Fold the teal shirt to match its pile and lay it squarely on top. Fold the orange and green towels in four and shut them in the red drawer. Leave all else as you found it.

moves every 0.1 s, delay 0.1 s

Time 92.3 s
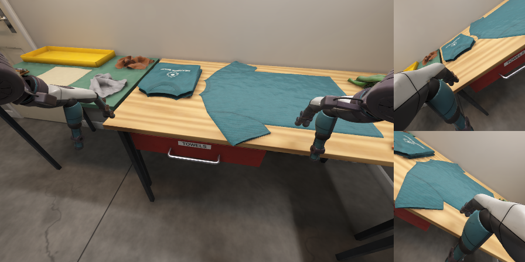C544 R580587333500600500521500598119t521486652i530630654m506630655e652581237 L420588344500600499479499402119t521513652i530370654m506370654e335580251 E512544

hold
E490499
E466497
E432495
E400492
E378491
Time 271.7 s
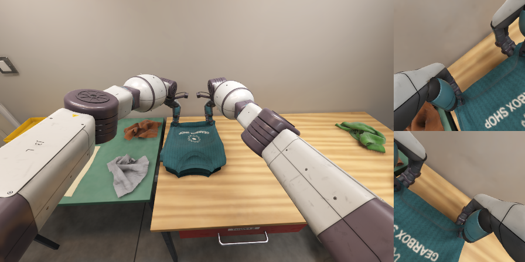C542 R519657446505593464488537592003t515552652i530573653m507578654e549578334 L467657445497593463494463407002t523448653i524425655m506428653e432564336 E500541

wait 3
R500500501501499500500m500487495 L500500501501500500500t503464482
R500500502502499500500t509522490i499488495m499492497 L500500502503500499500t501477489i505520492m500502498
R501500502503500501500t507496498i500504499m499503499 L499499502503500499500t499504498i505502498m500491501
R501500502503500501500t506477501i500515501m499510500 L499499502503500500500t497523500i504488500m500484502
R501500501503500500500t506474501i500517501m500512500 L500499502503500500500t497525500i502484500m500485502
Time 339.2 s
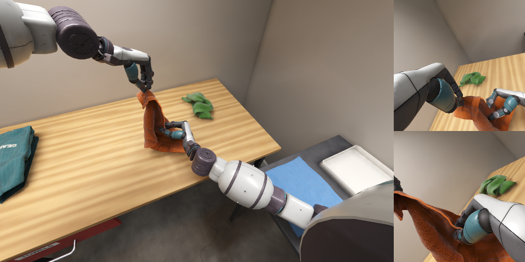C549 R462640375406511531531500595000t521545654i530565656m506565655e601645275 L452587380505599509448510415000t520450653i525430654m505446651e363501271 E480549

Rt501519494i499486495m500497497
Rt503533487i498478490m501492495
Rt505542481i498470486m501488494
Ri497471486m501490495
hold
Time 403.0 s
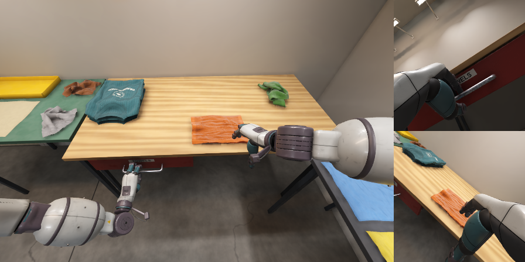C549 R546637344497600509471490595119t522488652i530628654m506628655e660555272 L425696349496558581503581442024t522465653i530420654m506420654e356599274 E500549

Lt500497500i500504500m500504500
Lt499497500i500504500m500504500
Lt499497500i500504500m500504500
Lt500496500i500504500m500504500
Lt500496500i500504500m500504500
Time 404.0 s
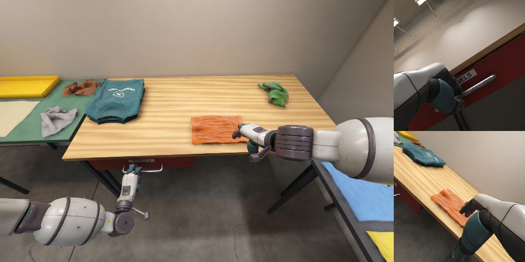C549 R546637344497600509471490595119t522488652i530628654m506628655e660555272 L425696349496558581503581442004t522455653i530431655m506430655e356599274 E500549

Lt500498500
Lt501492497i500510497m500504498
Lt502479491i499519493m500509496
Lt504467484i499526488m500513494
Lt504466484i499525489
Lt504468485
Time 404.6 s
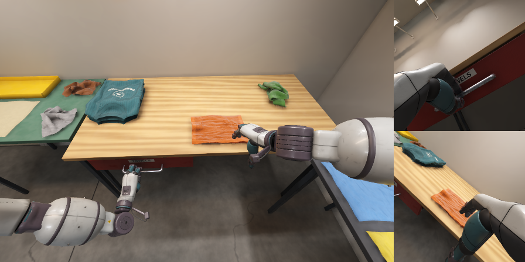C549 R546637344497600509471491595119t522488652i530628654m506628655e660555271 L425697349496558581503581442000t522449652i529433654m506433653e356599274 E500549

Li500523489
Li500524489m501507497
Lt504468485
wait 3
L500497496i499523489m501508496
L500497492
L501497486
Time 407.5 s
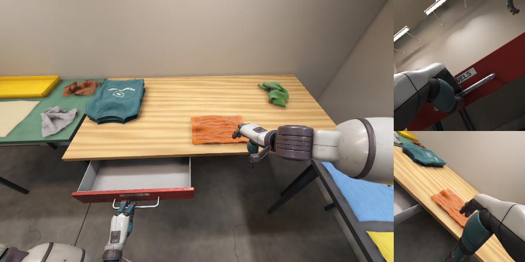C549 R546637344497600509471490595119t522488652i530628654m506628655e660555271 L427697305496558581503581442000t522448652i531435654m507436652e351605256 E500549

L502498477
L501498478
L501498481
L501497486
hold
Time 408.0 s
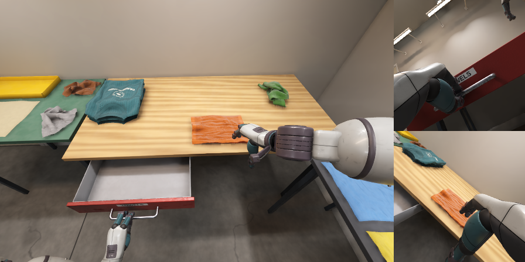C549 R546637344497600509471490595119t522488652i530628654m506628655e660555272 L427697295497558581503581442000t522448652i531435654m507436652e351607251 E500549

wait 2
L501498498
L501498496
L501497493
L501497492
L501498492e496500492
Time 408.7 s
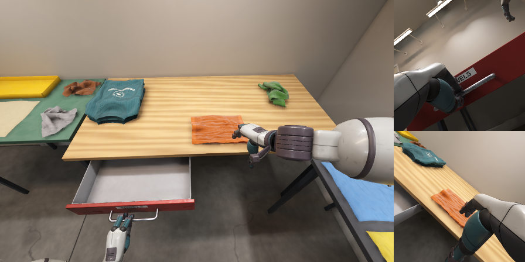C549 R546637344497600509471490595119t522488652i530628654m506628655e660555271 L427697293497558581503581442000t522448652i531435654m507437652e351607250 E500549

L501498492e496500490
L501497491e497499491
L501497492e498498493
L501498493e498499493
L501497492e497499493
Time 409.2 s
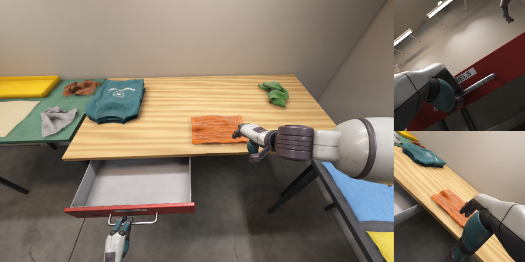C549 R546637344497600509471490595119t522488652i530628654m506628655e660555272 L427697290497558581503581442000t522448651i531435654m507437652e350608247 E500549

L501497492e497499493
L501497492t505468484i497523489e497499493
L501497492e497499493
L501498492e497499493
L500498492e498499493
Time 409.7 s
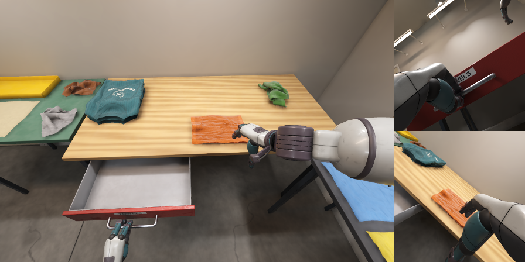C549 R546637344497600509471491595119t522488652i530628654m506628655e660555271 L427697287497558581503581442000t522448651i531435654m507437652e349608243 E500549

L500497492e498499493
L501497492e498499493
L501498492e498499493
L500498492e498499493
L500498492e497499493
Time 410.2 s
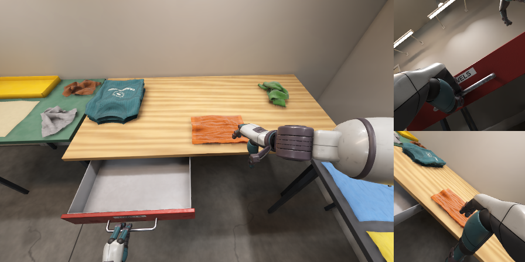C549 R546637344497600509471490595119t522488652i530628654m506628655e660555271 L428697284497558581503581442000t522448651i530435654m507437652e349609240 E500549

L500498492e497499493
L500498492e498499493
L500498492e498499493
L500498492e498499493
L500498492e498499493
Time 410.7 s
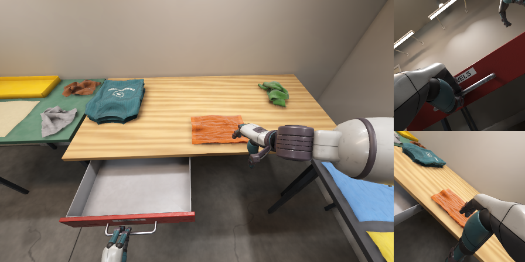C549 R546637344497600509471490595119t522488652i530628654m506628655e660555271 L428697281497558581503581442000t522448651i530435654m507437652e349609236 E500549

L500498492e498498493
L500498492e498498493
L500498491e498498493
L500498492e498499493
L500498492e498499493
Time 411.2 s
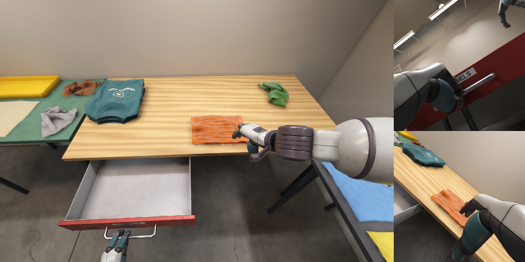C549 R546637344497600509471490595119t522488652i530628654m506628655e660555272 L428697278497558581503581442000t522448651i530435654m507437652e349609233 E500549

L500498492500501501500e498499494
L500498492
L500498492
L500498492
L501498492
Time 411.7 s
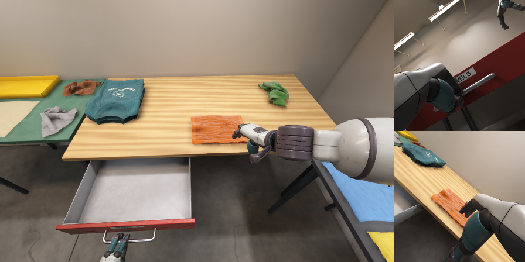C549 R546637344497600509471490595119t522488652i530628654m506628655e660555271 L428697274497558581502581442000t522448651i530435654m507437652e348610231 E500549

L501498492
L500498492e499499492
L500498492e499499491
L500498492e499499492
L500498492e499499493
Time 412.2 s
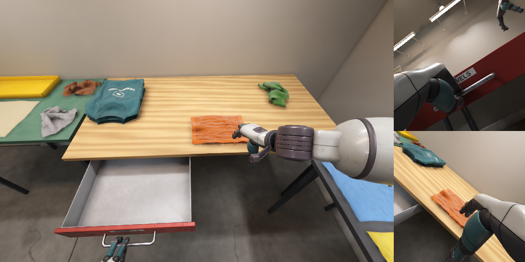C549 R546637344497600509471490595119t522488652i530628654m506628655e660555271 L428697272497558581502582442000t522448651i530435654m507437652e348610228 E500549

L500498492e499499493
L500498492e499499493
L501498492e499499493
L500498492e499499493
L500498492e499499493
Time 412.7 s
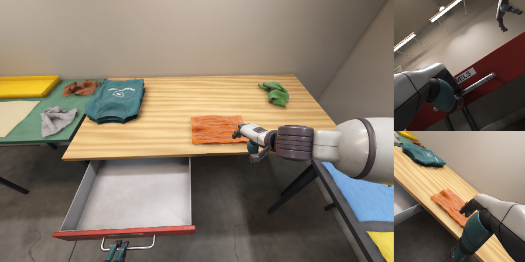C549 R546637344497600509471490595119t522488652i530628654m506628655e660555271 L428697268497558581502581442000t522448651i530435654m507437652e348610225 E500549

L500498493
L500498496
hold
hold
L500500500500500500500
hold
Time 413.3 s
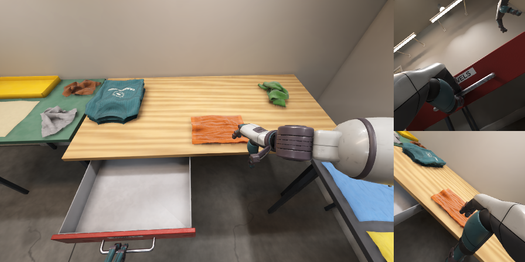C549 R546637344497600509471490595119t522488652i530628654m506628655e660555271 L428697267497558581502581442000t522448651i530435654m507437652e348610223 E500549

hold
Lt504469485m500506497
L500500500500500500500
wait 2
Lt504471485
Lt503477489i499518492m500504498
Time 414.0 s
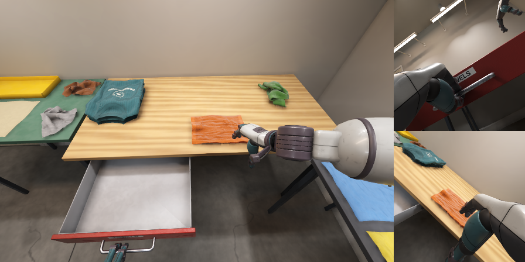C549 R546637344497600509471490595119t522488652i530628654m506628655e660555272 L428697267497558582503582442000t521447651i530436654m507438651e348611223 E500549

Lt500492496i500506498m500501499
Lt499503499i499497500m500499500
Li496496501
Lt499502500i499497501m500498501
Lt499503501i500496501m500496501
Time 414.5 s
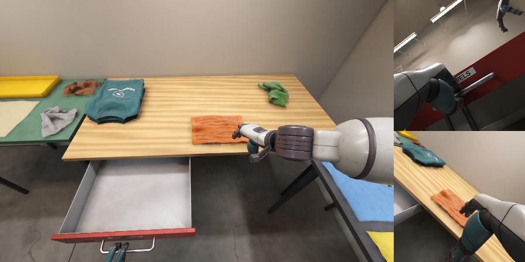C549 R546637344497600509471490595119t522488652i530628654m506628655e660555272 L428697267497558582503582442000t521450650i532433654m507438651e348611223 E500549

Lt499508502i499493500m500491502
Lt500512502i499490500m499488502
Lt500514502i499488500m499486502
Lt501514501i499488500m499486501
Lt500513501i499488500m500487501
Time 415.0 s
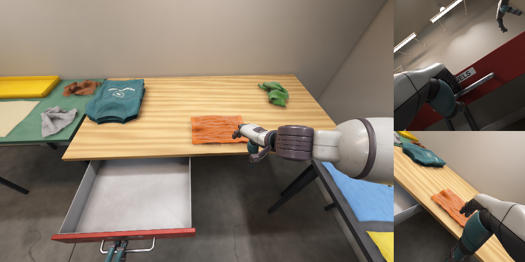C549 R546637344497600509471490595119t522488652i530628654m506628655e660555272 L428697267497558582503582442021t520463653i531421655m506423654e348610223 E500549

Lt500512500i499489500m500488500
Lt501509500i500491500m500490500
Lt501505500i500493500m500491500
Li500494500m500493500
Li500495500m500495500
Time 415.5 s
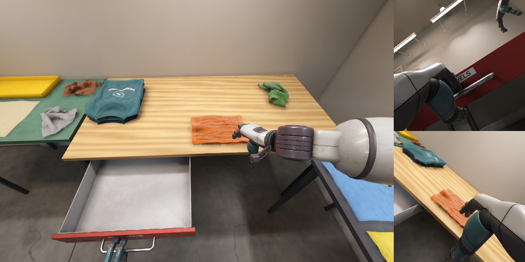C549 R546637344497600509471490595119t522488652i530628654m506628655e660555272 L428697267497558582503582442048t521477653i530409654m506408654e348611223 E500549

Lm500496501
hold
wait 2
R500500501t500506501i500495501m500498500 L501493490499500500500m500499500
R501500502t500510501i500491501m500494500 L501485480499500501500e494492486
R503500506500498500500t500512501i500489501m500491500 L500475480i500501500m500502500e490485482
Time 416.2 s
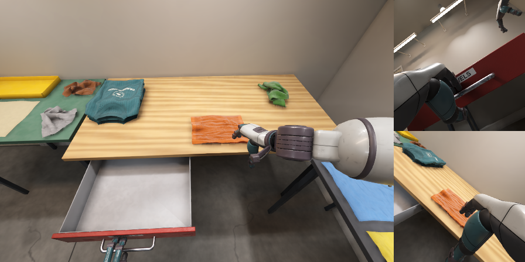C549 R546637344497600509471490595118t522489653i530627654m506628655e660555272 L428696265497558581503581442053t521478653i530405654m506404655e348610223 E500549

R506500510500495500500t500511500i500489500m500489500 L498466488i500502500
R510499517500492500500t499510500i500490500m500489500 L495458496500500500500m500502500
R513501523500490500500t499510500i500490500m500489500 L494455501
R512500527500489500500t500511500i500490500m500489500 L495461507499503500500i500501500m500501500
R510500527499489500500t500510500i500490500m500489500 L498470513497506500500
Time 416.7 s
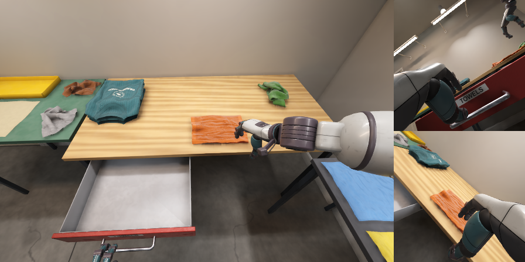C549 R550637351497600509461491592084t521507654i530609655m506613655e661552270 L427677260496559580502581441051t521478653i530406654m506406655e340597218 E500549

R508500528499489500500t500509500i500490500m500489500e496488510 L500476526497509500500
R508500529499489500500t500509500i500490500m500489500 L501480537496510500500
R508501530499489499500i500495500m500495500 L502483547496511500500
R507502529499488499500t500502500i500497500m500494500 L505485552495511500500
R505501529499488499500t500502500 L506486554495511500500
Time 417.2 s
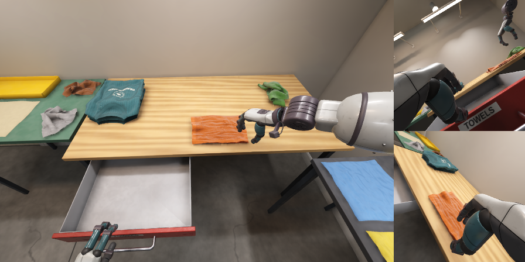C549 R555638366496600506443493582055t521521654i530594655m506596655e658547276 L427665275507565576492576435050t521478653i530407654m506407655e332578222 E500549

R504501528499489499500t500503499i500496499m500497499 L506487552495511500500
R502501526499489499500t500501500i500499500e487490522 L507488547495512501500
R500501524499490499500e487493521 L508490542494512502500
R498501523499491499500t500499500e487498519 L512491538494512503500
R497502522500491499500e487503518 L517491537494512503500e498489512
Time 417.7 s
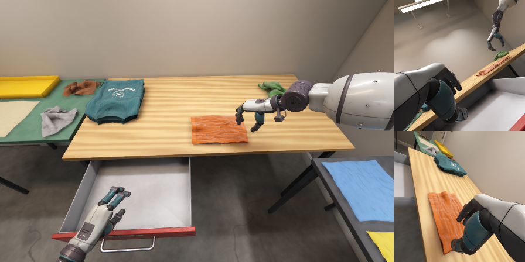C549 R556639380497600503427495568050t521523653i530593655m506593654e652542287 L432659300520572566477569431050t521478653i530407654m506407655e329564226 E500549

R495502522500491499500e487506518 L521490536494513504500e500495513
R495504521499491499500e486509518 L526490539494514504500
R493502522500491499500e485509518 L530490538494513504500
R492502522500491500500e484509518 L532492536494512504500
R491505519500491500500e484512518 L534494534493513504500
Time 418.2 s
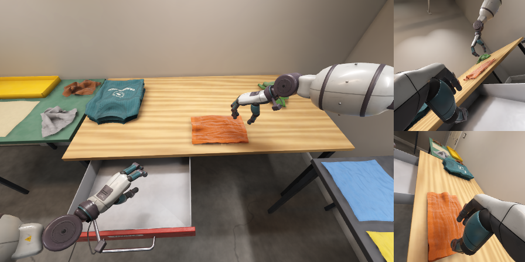C549 R554640392498600502416497555050t521522653i530593655m506593654e644545297 L444655319528581552456559432050t521478653i530407654m506407655e329564233 E500549

R490502519500492499500 L535493535494513504500
R490503517500492499500 L534494531494512503500
R492503515500493499500 L531495527495510503500
R493503512500494499500 L528495524496509503500
R493502511500494499500 L526496522496509503500
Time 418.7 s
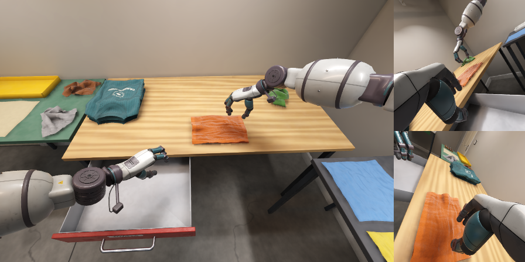C549 R549642401499600501409498541050t521522653i530593655m506593654e636551306 L462652335532588536438548438050t521478653i530407654m506407655e334571252 E500549

R493503510500494500500 L526498521495509502500e515495542
R493503510500494500500 L525499521495508502500e517492543
R493503509500494499500 L525499521496508503500
R493503508500494499500 L524499521496508504500
R494504508500494500500 L526499523496509504500
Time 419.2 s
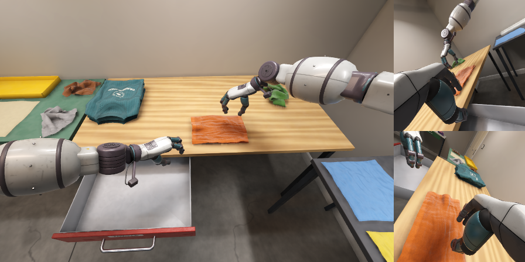C549 R545643407499600500405499531050t521522653i530593655m506593654e628555312 L476651346532591525427540446050t521478653i530407654m506407655e343567275 E500549

R493503509500494500500 L530499526497510505500
R492503510500494499500 L533500529497510507500
R490504510500494500500 L535501532497510508500
R490505510500494500500 L537501533497511507500
R490505509500494500500 L538501532498511507500
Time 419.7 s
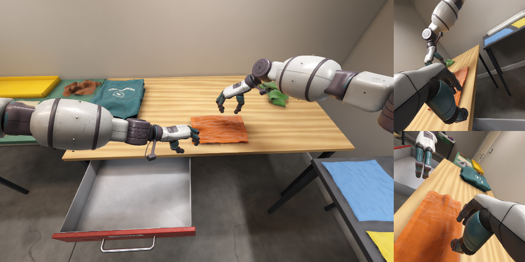C549 R541645412500600500402500519050t521522653i530593655m506593654e620559317 L492652360526596514414530458050t521478653i530407654m506407655e364548307 E500549

R490504509500494500500e482502511 L537500530498510507500
R490505508500494500500 L537500529498510507500
R489506507500494499500 L538501528498511508500e584462533
R489508507501494499500 L538503526498511508500e583472526
R489509506501493500500 L536504522497511508500e580480519
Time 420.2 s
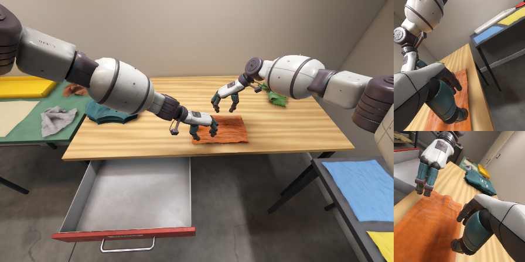C549 R535648416500600499400500508050t521522653i530593655m506593654e610562323 L511652377516599506405517476050t521478653i530407654m506407655e405525331 E500549

R489513504500493500500 L534505517497511508500e573488513
R489511504500493500500 L532503512498511508500e562494508
R490515502500495500500 L525509506499509507500e546504505
R492522500 L516518501499504505500e529513504
R495518501 L509516501500501503500e515513503
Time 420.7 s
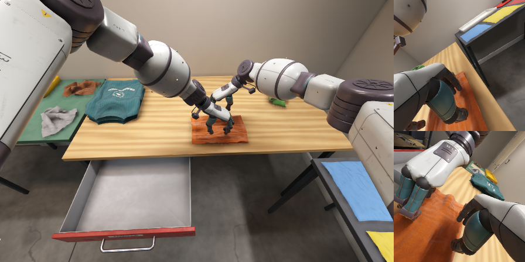C549 R529655419499600500400499496050t521522653i530593655m506593654e599567327 L528656384502600499400502495050t521478653i530407654m506407655e440520338 E500549

R497509500 L504509500
hold
hold
hold
hold
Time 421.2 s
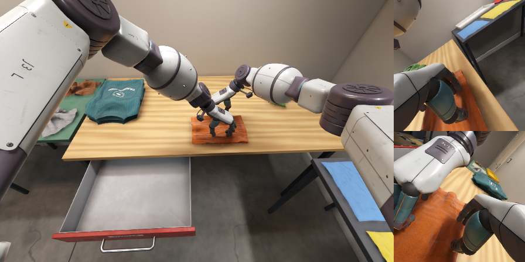C549 R528659419500600500400500496050t521522653i530593655m506593654e597570328 L530660385500600499400500496050t521478653i530407654m506407655e444523339 E500549

R500506501500500499500 L500505500
R500510501 L499508501e496509501
R500513501 L499511500e494512502
R500510501 L499509501501500500500e494511501
R499506500 L500506500e496506500
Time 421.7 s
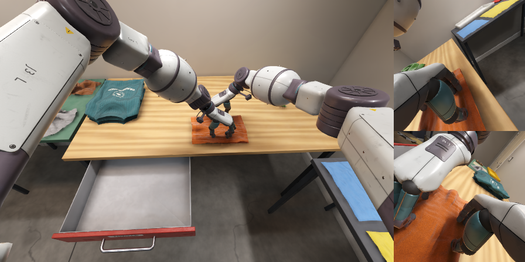C549 R529663419500600500400500496050t521522653i530593655m506593654e595571328 L530663384500600499400500496050t521478653i530407654m506407655e443526339 E500549

R500500501 Le498501500
hold
hold
hold
hold
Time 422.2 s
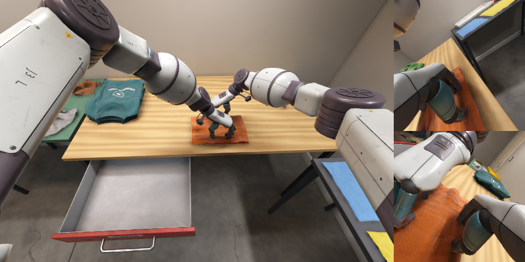C549 R529664419500600500400500496050t521522653i530593655m506593654e595572328 L530664384500600500400500496050t521478653i530407654m506407655e442528339 E500549

hold
R500501500 L500501500
R500502500 L500502500
R500504500 L500503500
R500504500 L500503500
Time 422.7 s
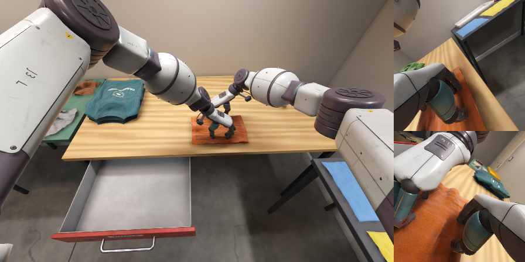C549 R529664419500600500400500496050t521522653i530593655m506593654e595573328 L530664384500600500400500496050t521478653i530407654m506407655e442528339 E500549

R500504500i500500499 L500503500
Rm500500501
R500503500 L499503500t500499500
R500503500t500501500m499501501
hold
